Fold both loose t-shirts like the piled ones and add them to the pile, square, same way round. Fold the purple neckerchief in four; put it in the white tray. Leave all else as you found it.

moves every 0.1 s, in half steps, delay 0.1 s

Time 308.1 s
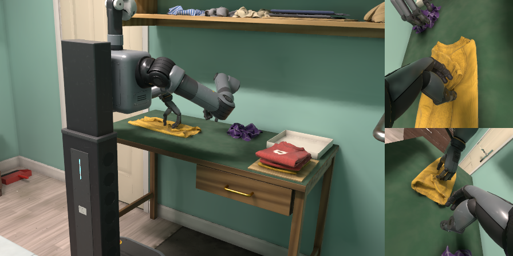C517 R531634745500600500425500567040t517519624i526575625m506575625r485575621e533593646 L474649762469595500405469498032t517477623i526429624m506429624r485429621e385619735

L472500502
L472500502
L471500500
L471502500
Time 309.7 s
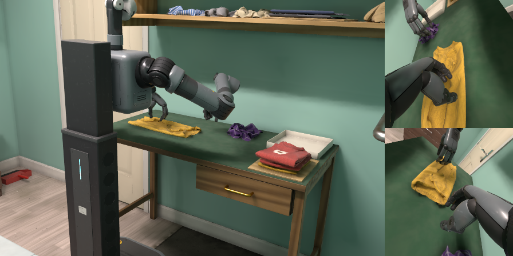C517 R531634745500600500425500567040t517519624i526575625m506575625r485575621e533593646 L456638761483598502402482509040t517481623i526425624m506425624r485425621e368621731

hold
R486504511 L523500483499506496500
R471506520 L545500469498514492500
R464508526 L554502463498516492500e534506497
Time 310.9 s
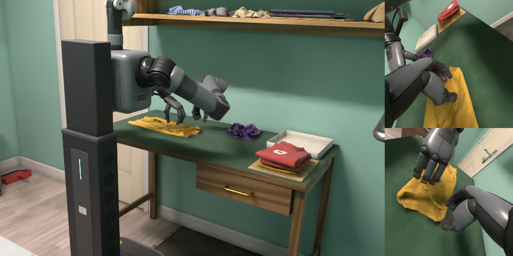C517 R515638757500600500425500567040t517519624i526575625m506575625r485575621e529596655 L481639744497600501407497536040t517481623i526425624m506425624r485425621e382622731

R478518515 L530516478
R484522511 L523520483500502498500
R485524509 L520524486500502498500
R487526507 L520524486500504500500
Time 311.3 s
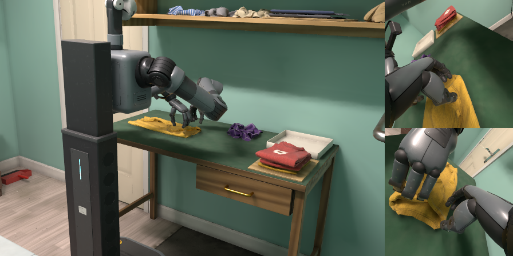C517 R511642760500600500425500567040t517519624i526575625m506575625r485575621e527598658 L488642739500600500409500541040t517481623i526425624m506425624r485425621e387621730

R489524506 L518522486
R493514505 L511514492
hold
hold
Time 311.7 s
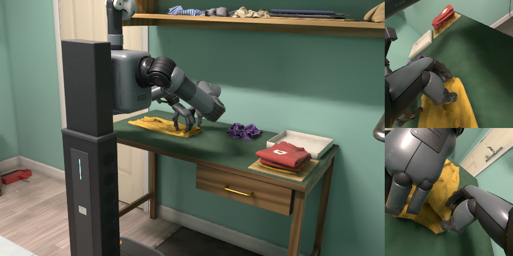C517 R508647761500600500425500567040t517519624i526575625m506575625r485575621e525599659 L492646737500600500410500543040t517481623i526425624m506425624r485425621e389622730

hold
R500510498 L500512500
R502522498 L500522500
R502526498 L500526498
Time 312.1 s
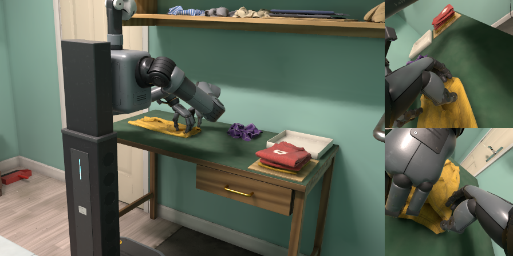C517 R508648761500600500425500566040t517519624i526575625m506575625r485575621e525600659 L492648736500600500410500543040t517481623i526425624m506425624r485425621e389622729

R502522500 L500524498
R500514500 L500514500
hold
L500500500
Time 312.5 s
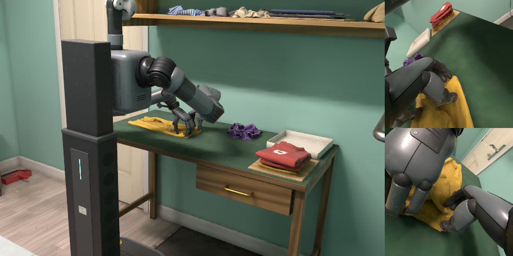C517 R509652761500600500425500566040t517519624i526575625m506575625r485575621e524601659 L492652736500600500410500543040t517481623i526425624m506425624r485425621e388622729

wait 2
R500504500 L500502500
R500508500 L500508500
R500510500 L500510500
R500508500 L500508500
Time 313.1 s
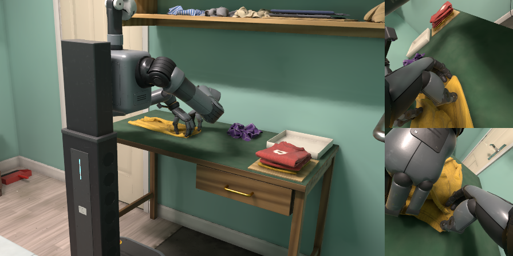C517 R509653761500600500425500567040t517519624i526575625m506575625r485575621e524601659 L492653736500600500410500543040t517481623i526425624m506425624r485425621e388622728

R500506500 L498508500
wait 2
Lt501501501
R500506500500500500500
hold
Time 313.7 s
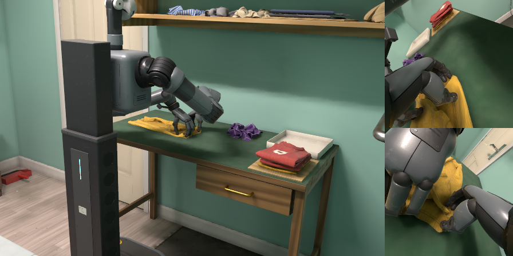C517 R509654761500600500425500567039t517519624i526575625m506575625r485575621e523601659 L492653736500600501410500543040t517481624i526425624m506425624r485425621e388622728

hold
R502508500m500501500
hold
Li500500501
hold
R500506500 Lt501502500
Rt500503500i500499500r500496500 Lt500498499i500502499r500503500
Rt501509499i500496500m500498500r501494500 Lt501493499i500505499m500502500r501507500
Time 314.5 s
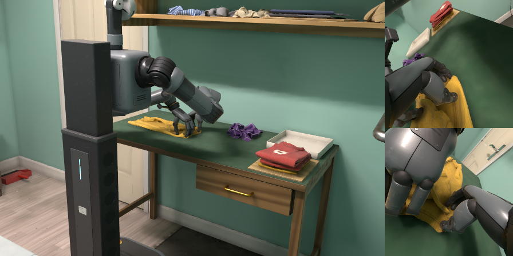C517 R509654761500600501425499567040t517518624i526575625m506575624r485575621e523602659 L492653736500600501410500543040t517481624i526426625m506425624r485425621e388622728

Rt501514498i499492499m500496500 Lt501488498i499507498m500503499
Rt501514497i499491498m500496499r500496500 Lt501484497i499508498m500504499
Rt501512497i499491498m500495499r500496500 Lt502479495i499510498m500505499
Rt500505499r500496500 Lt502482495i499508498m500505499r500501500
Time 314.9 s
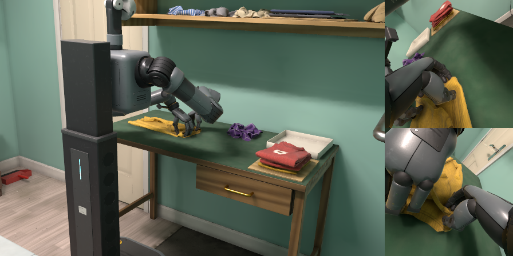C517 R508654761500600501425499567020t518533621i525568624m506571624r485569621e523602659 L492653737500600501410500543025t517472622i525433623m506428623r486432621e388622728

Rt500503500i500496500m500496500 Lt502484495i499509498m500506499r500502500
Rr500498500 Lt501492498i500505499r500504500
Ri500497500m500497500r500498500 Lt500497500i500504500m500503500r500504500
Rt500502500i500496500m500497500r500497500 Lt500500501r500504500
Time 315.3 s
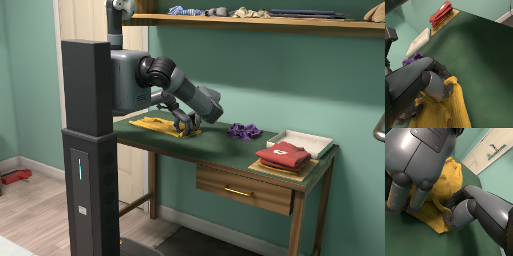C517 R508654761500600501425499567013t518537621i525565624m506568623r486565621e523602659 L492654736500600500410500543006t518458619i525439622m506434622r486435621e388622728

Ri500496500m500497500r500497500 Lt500499501m500502501r500503500
Rt500505499i500494499m500496500r500497500 L500504500i500503500r500503500
Rt500506498i499493498m500496499r500497500 Lt501497499i500504499m500503500
Rt501508497i499493498m500496499r500497500 Lt501494498i500506498m500504499r500503500
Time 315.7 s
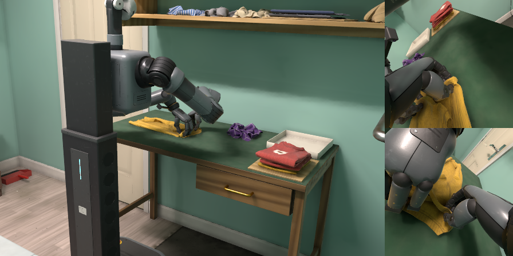C517 R508654761500600501425499567006t518540621i525561623m506564623r486561621e523602659 L492654736500600500410500543005t518459620i525440623m506435624r486439621e388622728

Rt501507497i500494498m500496499 Lt501492497i499507498m500505499
Rt501512495i499491497m500495499 Lt502486495i499510497m500506499
Rt502514494i499490497m500495499r500499500 Lt502484493i499512496m500506498
Rt502516493i499488496m500495499r500499500 Lt503482492i499513495m500506498r500502500
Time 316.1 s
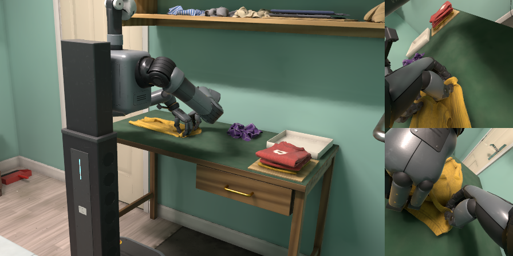C517 R508654761500600500425500567000t518544619i525559623m506560623r486559621e523602659 L492654736500600500410500543001t517457620i525441623m506439623r486441621e388622728

Rt503517492i499487495m500495498r500498500 Lt503482492i499514495
Rt503518492i499486495m500494498r500498500
Rr500498500 Lt503482491i499515494m500506498r500502500
Ri499485495r500498500 Lt503481491i499516494
Rt503518491m500493498r500498500
Rt503519491i499484494 Lm500506498
Rr500499500 Lr500501500
Rm500493498r500499500 Li499516494m500507498
Rt504520490r500499500
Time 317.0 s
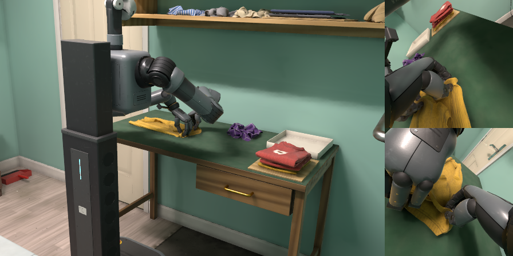C517 R508654761500600500425500567000t517544620i525558624m506558624r487554621e523602659 L492653736500600500410500543000t516456620i525442624m506441623r487445621e388622728

Ri499484493m500492497r500499500 Lt504480491
Rr500499500 Li499517493r500501500
Ri499483494 Lm500507497
Lt504479490r500501500
R502504500t504521490 L498504502
R498488502i499483493r500499500 L495488505
R491468508m500492497 L488470511e498500502
R486454513t504522489 L484456513m500508497
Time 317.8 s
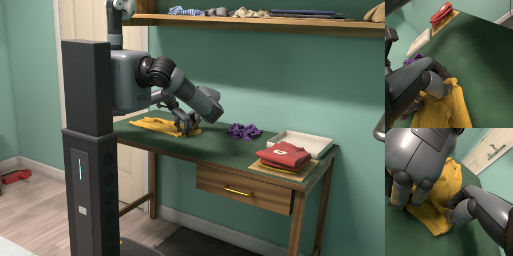C517 R508652761500600500425500567000t517544621i524557625m506557624r487553621e523601659 L491652737500600500410500543000t516456620i525442624m506441624r487446621e388622729

R480452514r500499500 L478452513r500501500
R476452515 L475452517
R473454520 L475456519i499518493
R472456522 L474456522
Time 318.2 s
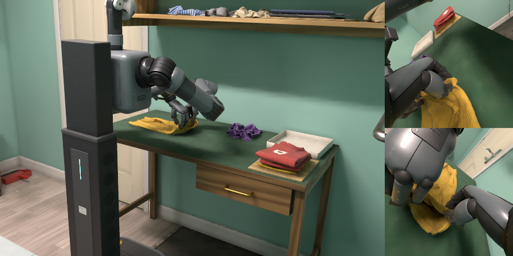C517 R504642765500600500425500567000t517544621i524557625m506557624r487552621e524599662 L487642740500600500410500543000t516456620i525442624m506442624r487447621e386622730

R470460522 L470460522t504479490
R466462523 L466462525
R464464526 L465464527
R465468527 L463468528
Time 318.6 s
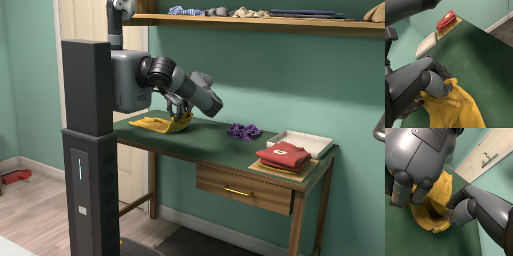C517 R497634770500600500425500566000t517544621i524557625m506557624r487552621e523596667 L480633745500600500410500543000t516456621i524442625m506442624r487447621e383620733

R463470530 L461470528
R461474530 L459476531m500508497
R457476531 L460478533
R458482533 L458482533t504478489i498518492r500501500e480498504
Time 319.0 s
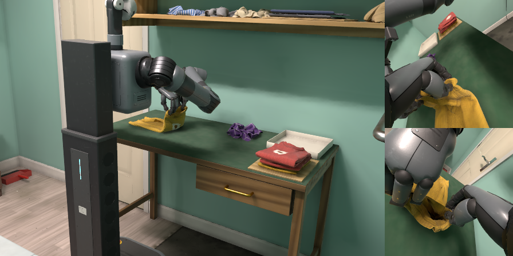C517 R489627776500600500425500567000t517544621i524557625m506557624r487552621e520594675 L472627752500600500410500543000t516456621i524442625m506442624r487447621e379619736

R458486533 L456486533
R458490533 L456492533
R457492531 L456494533
R457498531 L456498533
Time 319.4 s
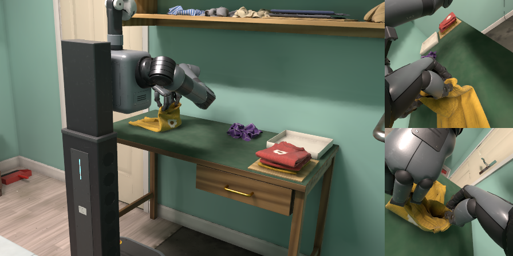C517 R480625783500600500425500567000t517544621i524557625m506557624r487552621e516591682 L463624759500600500410500543000t516456621i524442625m506442624r487448621e374618737

R459502531 L459502531
R474502522 L473504520
hold
L500500500
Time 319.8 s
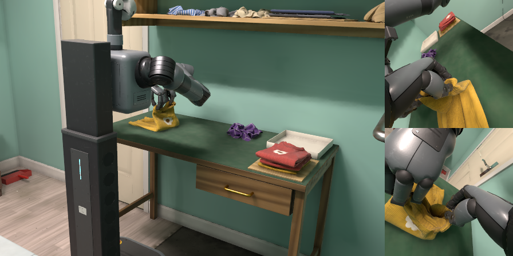C517 R473625789500600500425500566000t517544621i524557625m506557624r487552621e510589688 L455625765500600500410500543000t516456621i524442625m506442624r487448621e369618737

R502500498500500502500
hold
hold
hold
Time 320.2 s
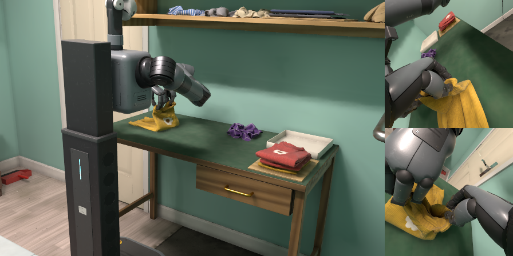C517 R473625789500600500425500567000t517544621i524557625m506557624r487552621e510589688 L456625764500600500410500543000t516456621i524442625m506442624r487448621e369617737

hold
hold
hold
R486504511 L487504509
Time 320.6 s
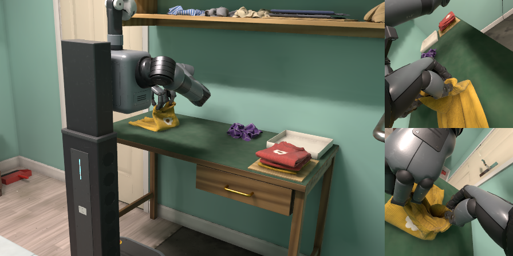C517 R473625789500600500425500566000t517544621i524557625m506557624r487552621e510589688 L456625764500600500410500543000t516456621i524442625m506442624r487448621e369617737

R471510520 L475510519
R462512526 L468514523
R462512526 L468512523
R466512525 L470512522
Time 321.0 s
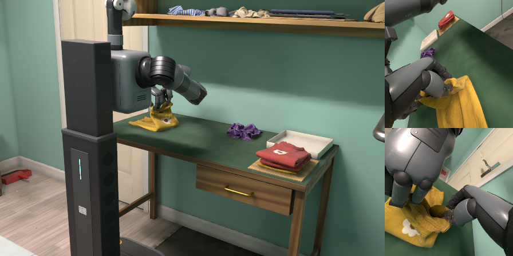C517 R467627793500600500425500566000t517544621i524557625m506557624r487552621e506589692 L451627768500600500410500543000t516456621i524442625m506442624r487448621e366617737

R470512524 L472514522
R472514522 L475516519e490502492
R473516520 L475516519
R475520519 L477520517
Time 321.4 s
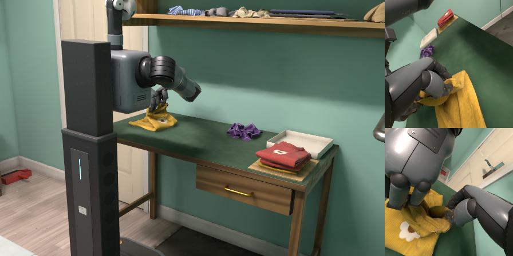C517 R461630798500600500425500566000t517544621i524557625m506557624r487552621e499586697 L445630773500600500410500543000t516456621i524442625m506442624r487448621e362617736

R477520519 L477520517
R477520517 L478522515
R477524517 L480524514
R477528517e475482515 L482526514
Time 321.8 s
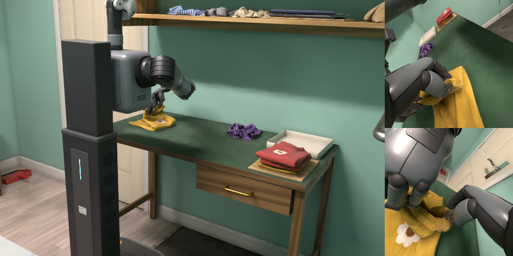C517 R456635802500600500425500566000t517544621i524557625m506557624r487552621e493585700 L440635776500600500410500543000t516456621i524442625m506442624r487448621e360617734

R480530514e477478517 L482528514
R484532513e473480516 L482532514
R484532511e467482517 L486532513
R489520508e476486511 L491520508
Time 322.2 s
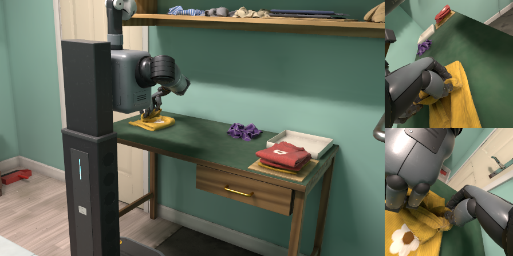C517 R452641805500600500425500566000t517544621i524557625m506557624r487552621e487581704 L436641779500600500410500543000t516456621i524442625m506442624r487448621e358617732

hold
hold
hold
hold
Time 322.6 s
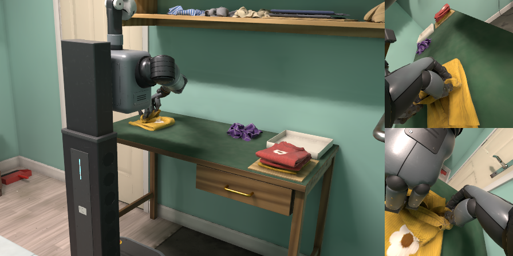C517 R451643806500600500425500567000t517544621i524557625m506557624r487552621e484579705 L436643780500600500410500543000t516456621i524442625m506442624r487448621e357618732

hold
hold
hold
hold
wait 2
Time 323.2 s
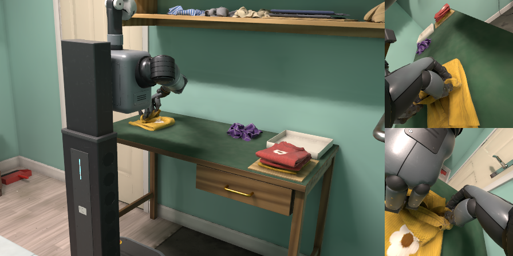C517 R451643806500600500425500567000t517544621i524557625m506557624r487552621e484579705 L436643780500600500410500543000t516456621i524442625m506442624r487448621e357618732

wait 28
Re505492503
Re512478508
R500498500e514472507
Re510470508
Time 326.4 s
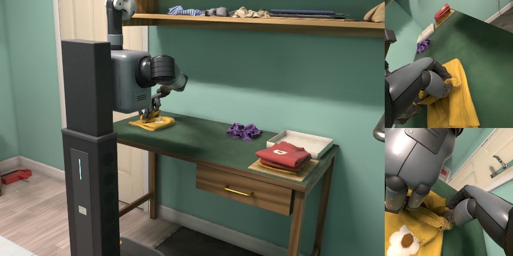C517 R451643806500600500425500567000t517544621i524557625m506557624r487552621e485577706 L436643780500600500410500543000t516456621i524442625m506442624r487448621e357618732

Re502466512
R500500500e498466511
Re494468509
R498500498e490470510
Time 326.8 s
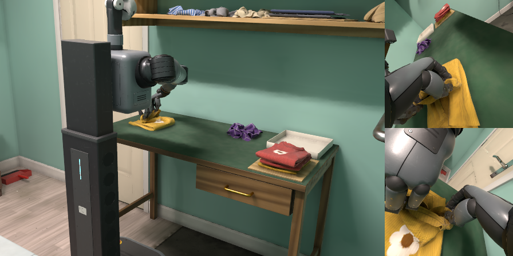C517 R451643806500600500426500567000t517544621i524557625m506557624r487552621e486570707 L436643780500600500410500543000t516456621i524442625m506442624r487448621e357618732

Re484474509
R496504503 L496506501
R491512506 L490514502
R477512509500496502500e449532498 L488518502
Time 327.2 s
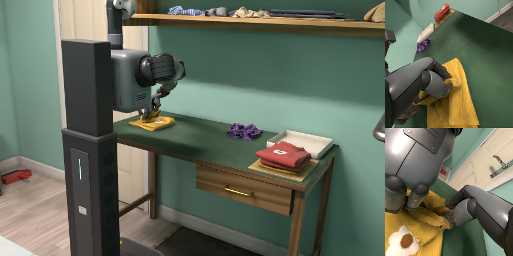C517 R451644806500600501426500567000t517544621i524557625m506557624r487552621e482565709 L435644780500600500410500543000t516456621i524442625m506442624r487448621e357617732

R479508508502496502500e456542496 L489518504
R496516501500502500500t504522490e472544493 L489514504t504479490i499518493
R512516498t503514494i499488495m500494497r500502500e487526495 L493506504t503486494i499513495m500506497r500498500
R508510498500502498500t501501500i500495498m500498499r500505500 L496502501t502499500i500505498m500502499r500496500
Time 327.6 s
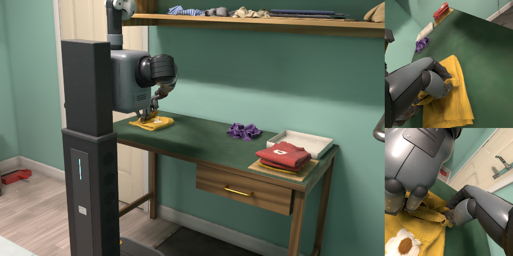C517 R448647807499600500425499566000t517544621i524557625m506557624r487552621e474573708 L433647781500600500410500543000t516456621i524442625m506442624r487448621e356618731

Rt500492502i500501500m500501500r499506500 Lt501507503i500500499m500500501r499494500
Rt500491503 L498500500t501509503i500499500
R500498500t500491502 Lt501508502i500499500
Rt500495501 L500500500t500504501
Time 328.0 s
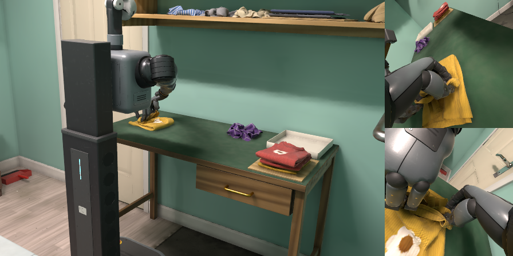C517 R449647807500600500425500566004t517537623i524558625m506558624r486558621e472574708 L432647781500600500410500543005t517463624i525442624m506442625r486442621e355618731

Rt500499500 Lt500501500m500500499
Rt500501500 Lt500499499
hold
Lt500499500
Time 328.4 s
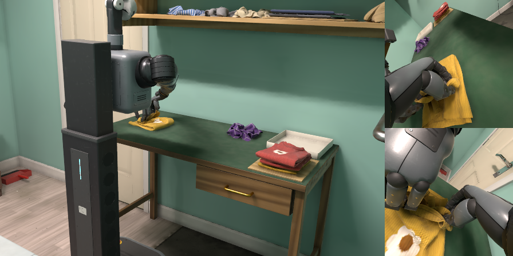C517 R449647807500600500425500566007t517535624i525558625m506558624r486558621e473574708 L432647781500600500410500543007t517465623i525442624m506442624r486442621e355618731

Lt500499500r500503500
Lt500495499i500502500m500501500r500505500
Rt500497500i500503500m500503500r500503500 Lt500493498i500503499
R498498502503500504500e520506498 L498500500t500497499i500501500r500500499
R496498503505500507500t500497500m500503500r500503500e536512495 L495500503t500504500i500497500m500497500r500495500
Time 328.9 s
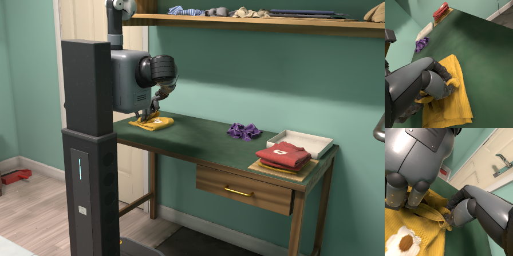C517 R449647807500600500425500566007t517535624i525559625m506559624r486559621e473574708 L432647781500600500410500543002t517461623i524443624m506442624r487446621e355618731

R496500501505500507500t500497500i500503500m500503500r500503500 L495500503t500509501i501494501m500494500r499492500
R496500501505500507500t500497500i500503500m500503500r500503500 L496500503t500507501i500496500m500496500
R496498503505500507500t500496500i500504500m500504500r500504500e519504494 L495500503t500508501i501494501m500494501r499493500
R496498503507500507500 L493498504t500504500i500497500m500497500r500496500
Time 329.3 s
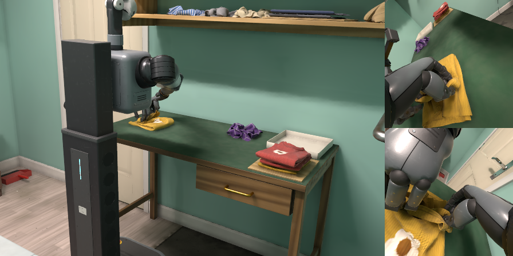C517 R448647808495600504425493566015t517531624i525563625m506563624r486563621e479577707 L431647782500600500410500543013t517468623i525439624m506438624r486439621e355618731

R496498503507500507500t500496500i500504500m500504500r500505500 L495500503t500506500i501494500m500495500r499494500
R496500503505500507500m500502500r500503500e509500496 L496500503t500502500i500498500m500498500r500498500
R496498503505500507500t500495500i500505500m500505500r500505500 L495500503t500505500i501495500m500495500r500495500
R495498503505500507500t500497500i500502500m500502500r500502500e508496498 Lt500503500i500497500m500497500r500497500
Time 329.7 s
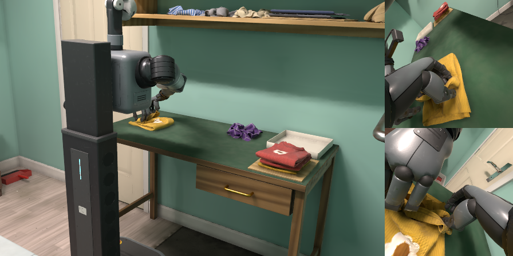C517 R447647808490599509426487566024t516527624i525567625m506567624r486568621e483578706 L430647782500600500410500543024t517473623i525433625m506433624r486433621e354618731

R494498501505500507500t500495500i500505500m500505500r500505500 L495500503t500506500i501494500m500495500r499494500
R497496505507500507500 L495498503t500504500m500496500
R495496503505498507500e502498500 L493496504
R491494504505498507500 L491492506i500499500
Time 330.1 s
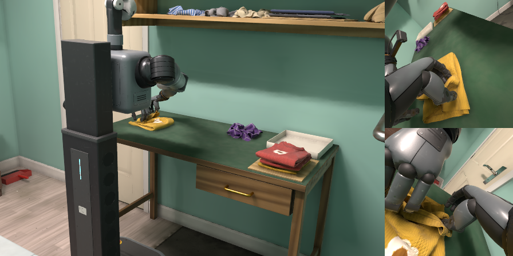C517 R446646809485598514427480565034t516522624i526572625m506572624r485573621e485578705 L429647783500600500410500543034t517478623i526428625m506428625r485427621e354617731

R491490506505498505500 L489490506
R491486506505498505500 L489486506
R492470502505496505500e516488501 L487472505
R495456497503496505500e536482497 L484456503
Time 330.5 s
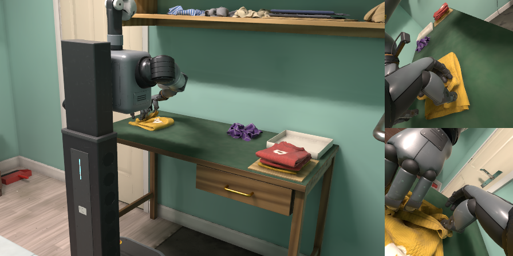C517 R444644811481597517427474563036t516521624i526573625m506573624r485574621e485577705 L427645784500600500410500543036t517479623i526427625m506427625r485426621e353617732

R497448495503496505500e542482496 L484448501
R497454495503496505500e534486495 L486452501e487484515
R500472498503496504500 L490472502e488486513
L496492501e495494505
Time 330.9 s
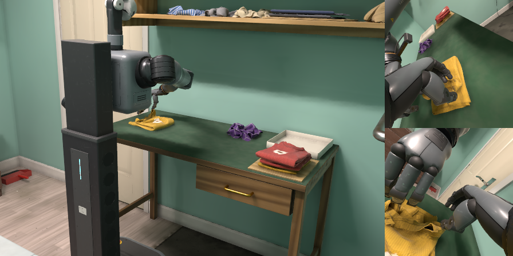C517 R443634810476595519426470560036t516521624i526573625m506573624r485574621e492574705 L424635785500600501410500543036t517479623i526427625m506427625r485426621e351614734

R500500500
hold
hold
hold
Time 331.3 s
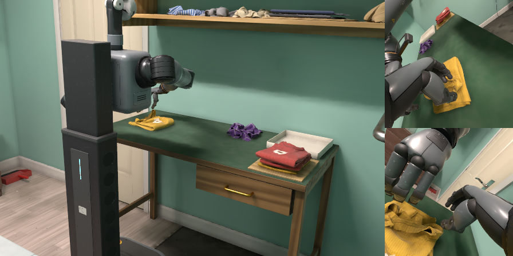C517 R443633810476595519426469559036t516521624i526573625m506573624r485574621e493574705 L423634785500600500410500543036t517479623i526427625m506427625r485426621e350613734

hold
hold
R499500494t500495500i500504500m500505500r500504500 L489498494500486500500t500506500i501494500m500494500r500495500
R498498488502500502500t500489500i501510500m500510500r499510500 L480494490500470498500t500507500i501493500m500493500r499493500
R499496484t500485500i501515500m500515500r499514500 L473492487500464498500
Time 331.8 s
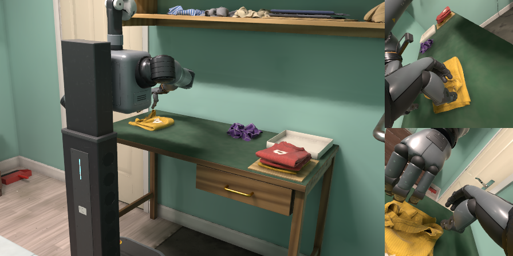C517 R443633810476595519426469559038t516520624i526574625m506574624r485574621e494574704 L423634785500600500408500539039t517481623i526426625m506425625r485425621e349614733

R498498482502498502500t500483500i502517500m500517500r499516500 L473494485500462500500
R498500482t500487500r499512500 L475496487498462500500
R499500484500498502500 L475496489498464500500
R499498486 L475494489500464500500
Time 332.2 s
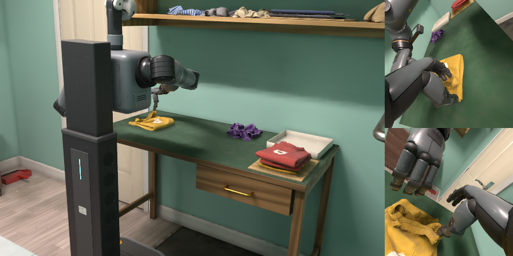C517 R442633806474594520426467558075t516501624i528593625m506593625r483592621e499574702 L417633782500600500401500512050t517486623i527420625m506420625r484420621e344616723

R497500484500498502500 L475496489500464500500
R496500482 L479498488500464500500
R497500484 L480500490500466500500
R497500484 L482502491500468500500
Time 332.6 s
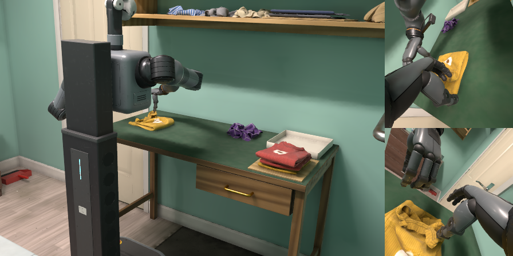C517 R442633803473594520425466557080t516498624i528594625m506595624r483595621e503575700 L412632780501600500401501485050t517486623i527420625m506420625r484420621e340618713

R497502484 L484502493500468500500
R496502482 L484502491500468500500e504508458
R497500484 L484502491500468502500e506508458
R496500482 L484502489500468502500e504506460
